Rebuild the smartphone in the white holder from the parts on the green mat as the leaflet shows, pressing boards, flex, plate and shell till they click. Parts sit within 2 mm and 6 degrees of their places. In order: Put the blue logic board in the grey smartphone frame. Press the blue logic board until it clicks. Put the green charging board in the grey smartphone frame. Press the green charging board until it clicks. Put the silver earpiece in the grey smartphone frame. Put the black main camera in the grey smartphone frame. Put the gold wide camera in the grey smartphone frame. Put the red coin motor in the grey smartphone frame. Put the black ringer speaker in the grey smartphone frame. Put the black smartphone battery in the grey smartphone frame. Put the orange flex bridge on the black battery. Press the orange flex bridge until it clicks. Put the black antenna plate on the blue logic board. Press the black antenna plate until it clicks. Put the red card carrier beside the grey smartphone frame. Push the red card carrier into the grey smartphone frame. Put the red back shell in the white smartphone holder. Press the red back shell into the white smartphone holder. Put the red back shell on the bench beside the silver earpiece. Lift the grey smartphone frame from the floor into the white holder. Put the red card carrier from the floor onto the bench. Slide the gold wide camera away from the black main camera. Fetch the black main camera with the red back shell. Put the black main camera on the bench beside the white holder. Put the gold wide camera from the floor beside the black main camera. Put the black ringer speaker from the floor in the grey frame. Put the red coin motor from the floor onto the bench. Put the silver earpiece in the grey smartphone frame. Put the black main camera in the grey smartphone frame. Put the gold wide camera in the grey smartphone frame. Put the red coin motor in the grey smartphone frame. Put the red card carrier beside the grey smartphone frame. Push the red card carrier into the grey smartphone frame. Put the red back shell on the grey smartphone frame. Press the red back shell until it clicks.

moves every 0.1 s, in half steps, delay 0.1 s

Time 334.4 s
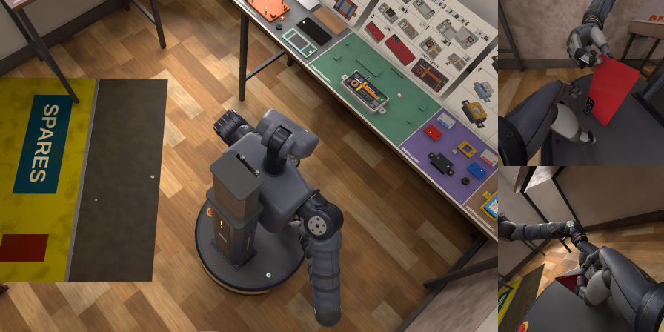C566 R556937386424541551556500583000t517538606i519550608m507545563r490542556l478541551e579873277 L558960398453568444430509571089t515505624i524401625m506401625r490460566l478461559e498898466

L496488505459480541500
L496488505459480541500
L494490500459480541500
L493490496458480538500
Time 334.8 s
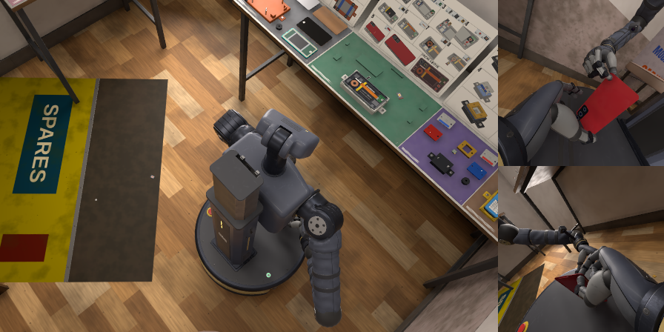C566 R556937386424541551556500583000t517538606i519550608m507545563r490542556l478541551e579873277 L557956398448531420418506556089t515505624i524401625m506401625r490460566l478461559e499900461

L489492491464484535500
L485494481477490523500
L484496473488494511500
L489498479
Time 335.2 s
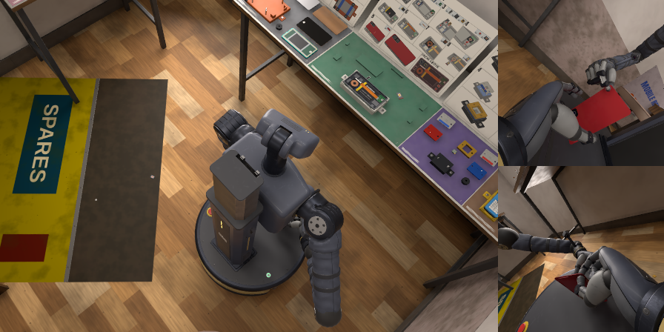C566 R556937386424541551556500583000t517538606i519550608m507545563r490542556l478541551e579873277 L555953394453502412412500547089t515505624i524401625m506401625r490460566l478461559e498903454

L497500492499500502500
hold
hold
L495500493503496497500
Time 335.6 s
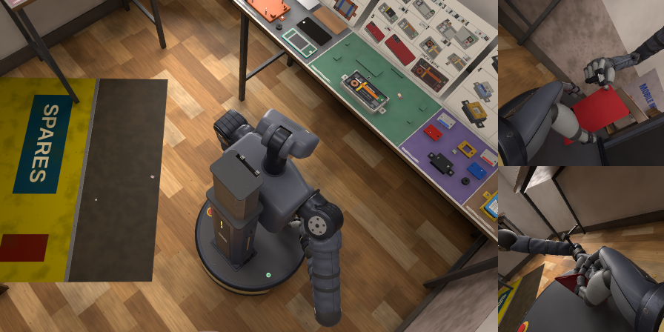C566 R556937386424541551556500583000t517538606i519550608m507545563r490542556l478541551e579873277 L554953392454500411411499546089t515505624i524401625m506401625r490460566l478461559e497903452

L491498486505492497500e473496506
L488498484507492495500
L491498486507492495500
L494500489
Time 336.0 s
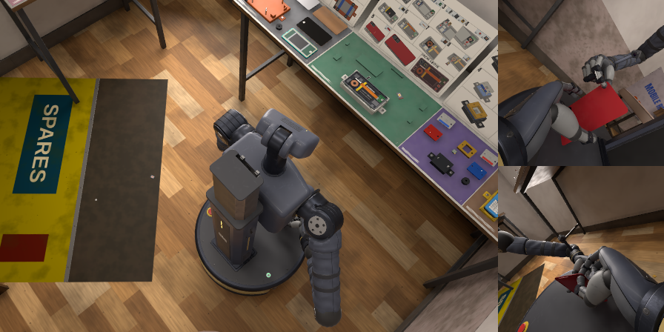C566 R556937386424541551556500583000t517538606i519550608m507545563r490542556l478541551e579873277 L552953390458504409409500542089t515505624i524401625m506401625r490460566l478461559e492903453

L497500497
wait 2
Lt500495500i500505500m500504500
Lt500491500i500508500m500506500
Lt500495501i500503501m500503500r500500499
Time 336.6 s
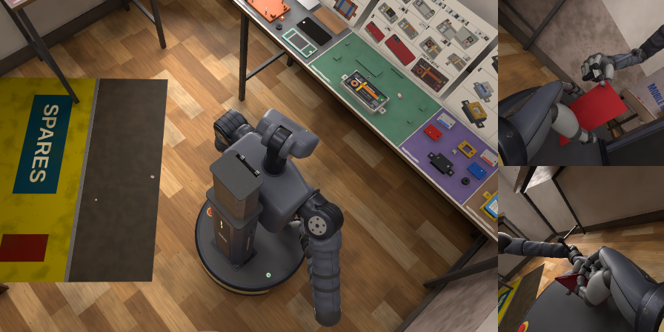C566 R556937386424541551556500583000t517538606i519550608m507545563r490542556l478541551e579873277 L552953389460505409409500541087t515504624i524402625m506402625r490460566l478461559e490903453

Lt500498500i500503500m500503500r500499500
Lt500501500i500504500m500505500
Lt500502499i500503499r500500501
Lt500499500i500499500m500501500
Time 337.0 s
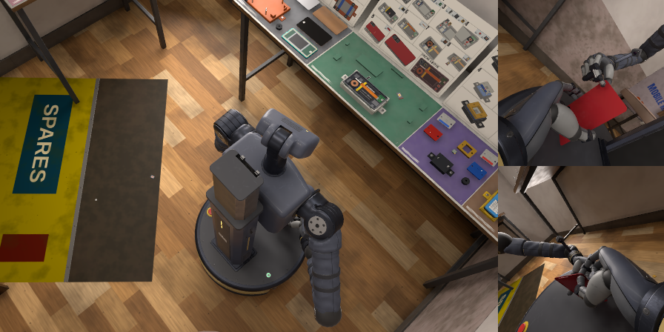C566 R556937386424541551556500583000t517538606i519550608m507545563r490542556l478541551e579873277 L552953389460505409409500541077t515500625i524409626m506408625r490459566l478461559e490903453

Lt500492501i500500501m500501500r500500499l501500499
Lt500487501i500504501m500504500r500500497l501500497
Lt500487501i499506501m500506500
Li499506500m500507500r500500497l500500497
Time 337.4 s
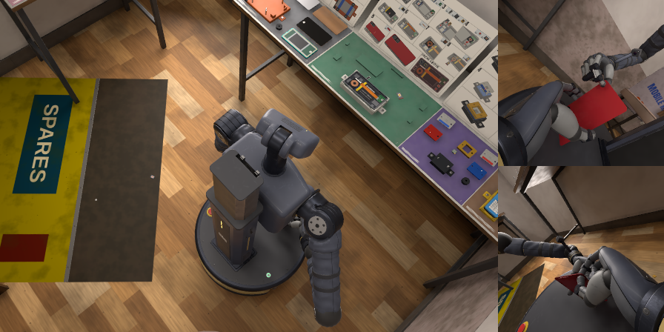C566 R556937386424541551556500583000t517538606i519550608m507545563r490542556l478541551e579873277 L552953389460505409409500541074t515498625i524409626m506409625r490460565l479461558e490903453

Lr500500497l500500498
Ll500500498
Lt501488500i500505500r500500497l501499498
hold
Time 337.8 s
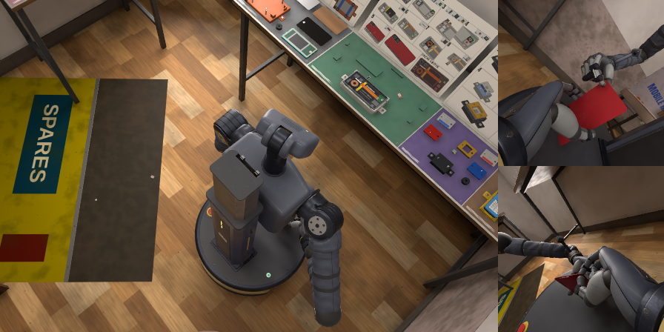C566 R556937386424541551556500583000t517538606i519550608m507545563r490542556l478541551e579873277 L552953389460505409409500541073t515498625i523410626m506410625r491460561l479460555e490903453

Lr500500497l500499498
hold
hold
Rt500505497i501494496r500501500 Lr499499499l500499498
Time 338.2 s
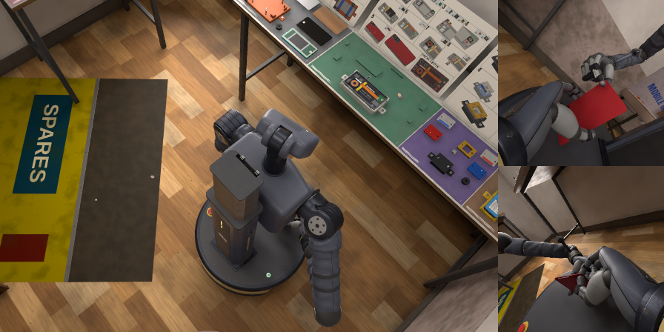C566 R556937386424541551556500583000t517538606i519550608m507545563r490542556l478541551e579873277 L552953389460505409409500541073t515498624i524410626m506410625r491460558l479459553e490903453

Rt500501499i500498499r500501500
Rt500499500i500501500r500499500
Rt500498500i500502500r500499500 Lr500499499
Rt500496500i499504500 Lt500486500i500508500m500506499
Rt500495500i499506500m500500501
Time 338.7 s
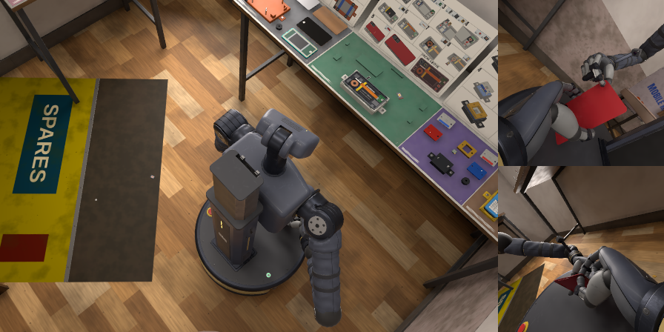C566 R556937386424541551556500583000t517537606i519552608m507545563r490542556l478541551e579873277 L552953389460505409409500541070t515497624i524410626m506413625r490459557l478458551e490903453

Rt500489500i498514500m500500502r500498503l500499503 Lt501487500i500510500r500498499
Rt500493500m500498507r500499506l501497504 Lt502490500i499508500
Rm500498507r500499505l501498506 Lt502493500i499506500m500500501
Ri500502500m499499508l500499503 Lt502495500i499504500m500499500r500500501l500500501
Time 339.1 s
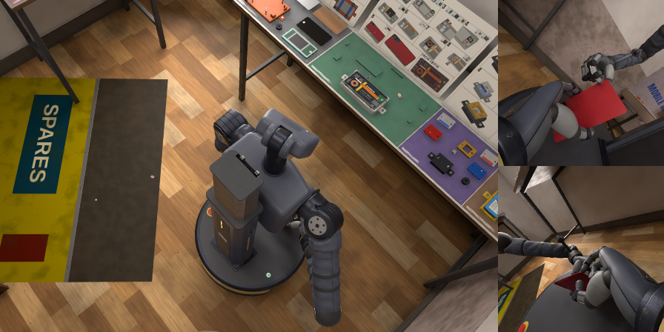C566 R556937386424541551556500583012t517528606i518564608m507545565r490540559l478540553e579873277 L552953389460505409409500540064t514494625i524412625m506417625r490457556l478458551e490903453

Rr500500502l500500502 Lt501497500m500498500r500501502l500501502
Rm500500503r500500502l500500502 Lt501497500i500503500m500498500r500501503l501501503
Lt501497500m500498500r500501504l501501503
Rm500500501r500500502l501500502 Lt501497500l501501503
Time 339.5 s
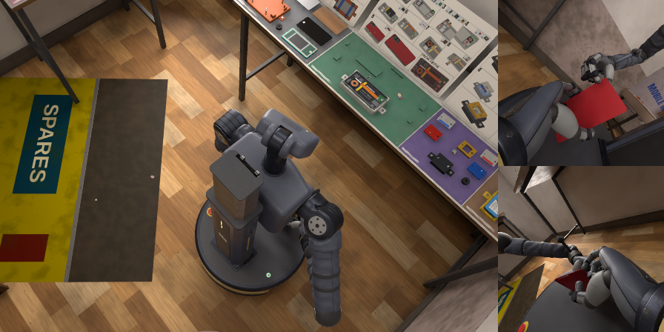C566 R556937386424541551556500583013t517527606i518566608m506543573r490540563l478539557e579873277 L552953389460505409409500541067t515495624i524412625m506416625r490458558l478459553e490903453

Rr500500502 Lt500498500m500499500r500501503l500501503
Rl500500501 Lt500495500
Lt501490500i499505501m500502500l500500501
Li499506501m500503500r500500497l500499498
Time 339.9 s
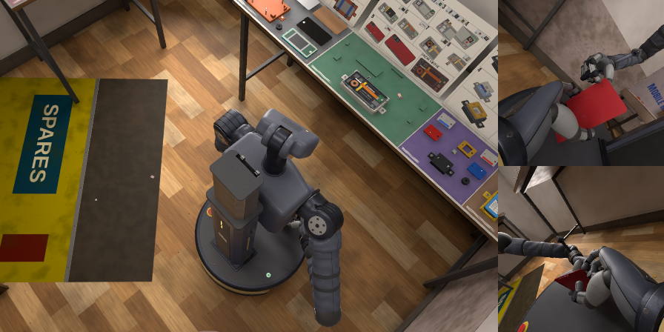C566 R556937386424541551556500583013t517527606i518566608m506543574r490540565l479539559e579873277 L552953389460505409409500541068t515496624i524412625m506414625r490459562l479460556e490903453

Lt501490500i499508500m500504500
Ll501499498
Lr500499497l500499498
Lt501490500i500506501l500499498
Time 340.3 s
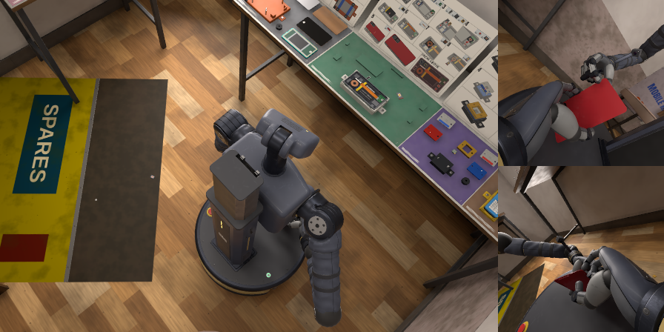C566 R556937386424541551556500583013t517527606i518566608m506543574r490540565l478539559e579873277 L552953389460505409409500541064t515495624i524413625m506418625r490459559l479459554e490903453

hold
Lr499499498l500500498
hold
hold
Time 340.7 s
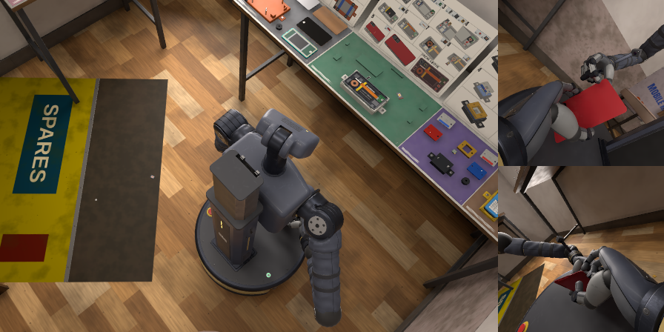C566 R556937386424541551556500583013t517527606i518566608m506543574r490540565l478539559e579873277 L552953389460505409409500541065t515495624i524412625m506418625r490458556l478458551e490903453

hold
R518490489
R537482476500498500500e530472484
R552478471498496499500e546466484
R562482475500490497500e559468491
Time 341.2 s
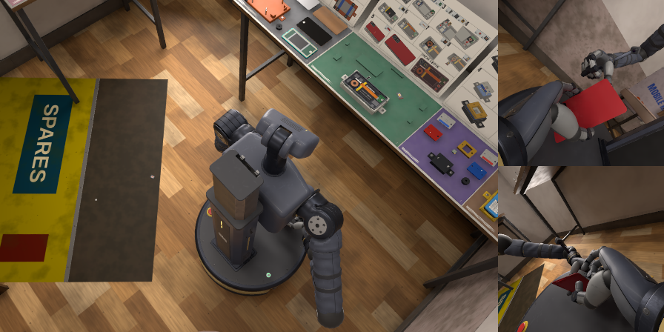C566 R560935383424541550555500583013t517527606i518566608m506543574r490540565l479539559e582870276 L552953389460505409409500541065t515495624i524412625m506418625r490457556l478459551e490903453

R577498491498476490500
R591518508497462482500 L500498500
R599530521496452478500e604520560 L503490497502502504500
R598536528494448476500e587534574 L502482494503502508500
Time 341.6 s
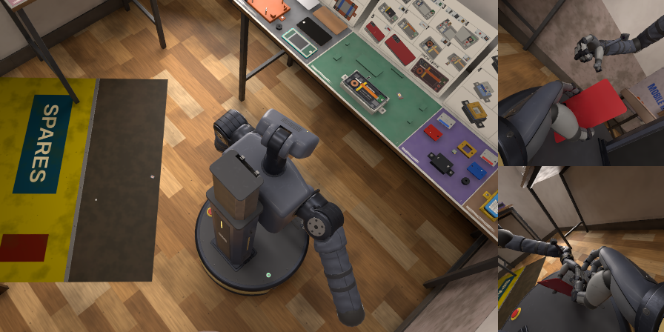C566 R576935381420547537540498591013t517527606i518566608m506543574r490540565l479539559e600867279 L552952389460505409409500540065t515495624i524412625m506418625r490457556l478459551e490903453

R594540532493446475500 L502482491508502507500
R586542536494446473500 L501486487514502502500
R558546543497452476500 L499494480524502497500
R526550552500458479500 L497500476531502492500
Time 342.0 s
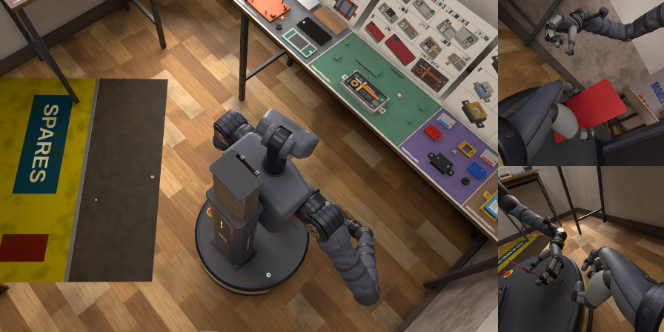C566 R596944386422562503502498600013t517527606i518566608m506543574r490540565l479539559e616875296 L552949387458509410409494542065t515495624i524412625m506418625r490457556l478459551e487902456

R498548551502466483500 L494502473532502491500
R482544548505476486500 L494504473533502489500
R472540544505480488500 L493506475533504489500
R470538543506482490500 L493508475533504489500
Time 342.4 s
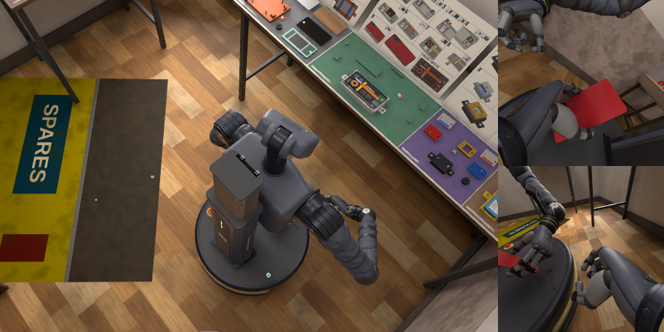C566 R597955395432571485476498597013t517527606i518566608m506543574r490540565l479539559e619885314 L551951382458533416410490541065t515495624i524412625m506418625r490457556l478459551e484900460

R473534540505484491500 L494510476533502489500
R477528533504488493500 L494510476533502489500
R487516518 L494512476533504489500
R496506507501498498500 L494512476533504487500
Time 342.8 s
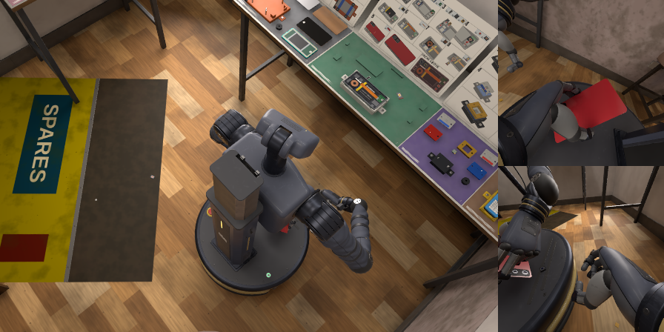C566 R592963404438576479464496593013t517527606i518566608m506543574r490540565l479539559e617891325 L550954377459555428410486541065t515495624i524412625m506418625r490457556l478459551e485898463

L494514479533502487500
L494516479533502489500
L496516483533502489500t502490500i499508500
L498516485532504488500
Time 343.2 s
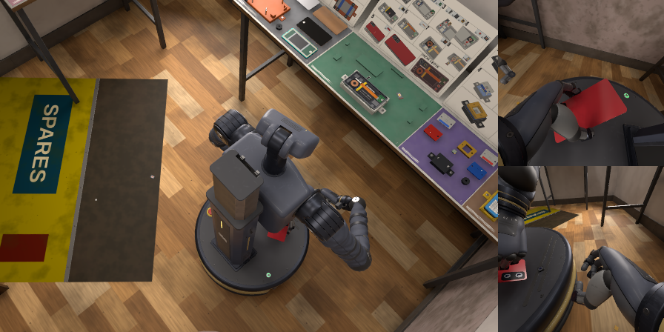C566 R591963405439576479463496593013t517527606i518566608m506543574r490540565l479539559e616891326 L549957373463574444409484539065t515495624i524412625m506418625r490457556l478459551e484900458

L496514489525504490500
L497510492517502493500
L500506494512500495500
L498504496510500495500
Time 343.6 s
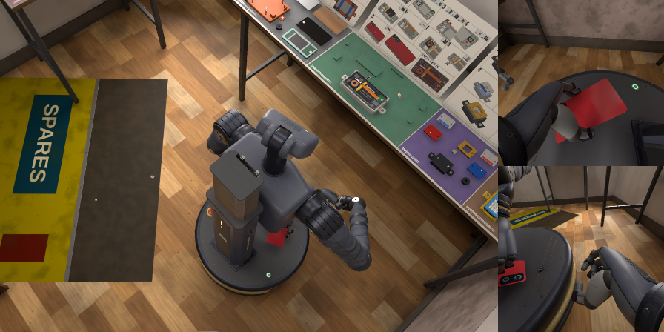C566 R591963404439576479463496593013t517527606i518566608m506543574r490540565l479539559e616891326 L548961371468586459409483538065t515495624i524412625m506418625r490457556l478459551e481902451

hold
L500502500
hold
hold
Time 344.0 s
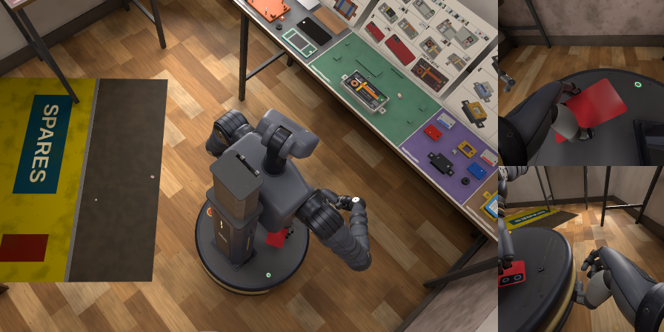C566 R591963404439576479463496593013t517527606i518566608m506543574r490540565l479539559e616891326 L548961370470588463409484537065t516495624i524412625m506418625r490457556l478459551e481903449

R489504509500494500500 L506504508
R479508521500490500500 L512508516
R475510529500488500500 L517510520498502499500
R475510529500486500500 L515510519
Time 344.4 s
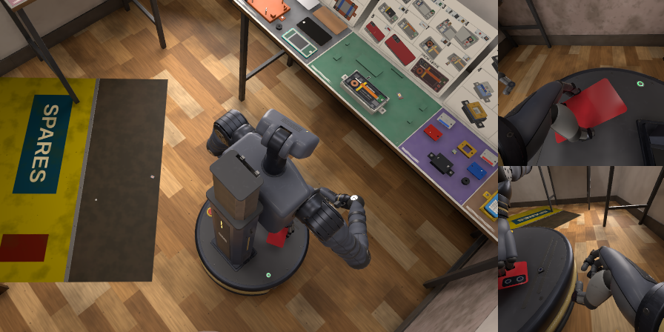C566 R589964406440576477460496592013t517527606i518566608m506543574r490540565l479539559e616892329 L550962372469588463409484537065t516495624i524412625m506418625r490457556l478459551e482903450

R473512527500486500500 L508510512498500499500
R475512526501486498500 L502508504
R478510526501488498500 L500508500
R479508524500490500500 L501508498
